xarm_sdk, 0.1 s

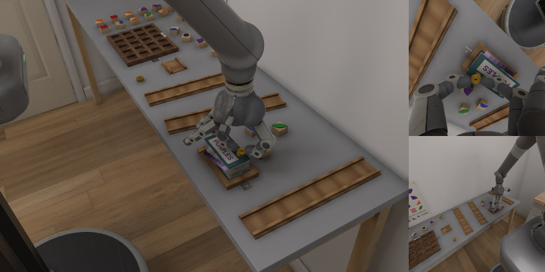R 585 -216 70, 0 -1 -100, -67 74 -1, 16, tips 0 -23 158, 30 127 155, 0 17 161, -30 126 155. Camera 297 -844 723, 23 72 -66, 93 -36 -7
arm.set_servo_cartesian([585.4, -216.3, 70.2, -179.5, 0.0, -137.9])
arm.set_gripper_position(91)
arm.move_thumb(0.0, -23.0, 157.6)
arm.move_index(30.3, 126.5, 155.3)
arm.move_middle(0.0, 16.7, 160.6)
arm.move_ring(-30.3, 126.1, 155.4)

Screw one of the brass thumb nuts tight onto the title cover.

arm.set_servo_cartesian([586.2, -215.2, 70.0, -180.2, -0.2, -148.9])
arm.set_gripper_position(9)
arm.move_thumb(0.0, -9.8, 150.4)
arm.move_index(30.3, 126.6, 155.3)
arm.move_middle(0.0, -5.7, 146.4)
arm.move_ring(-30.3, 126.3, 155.2)
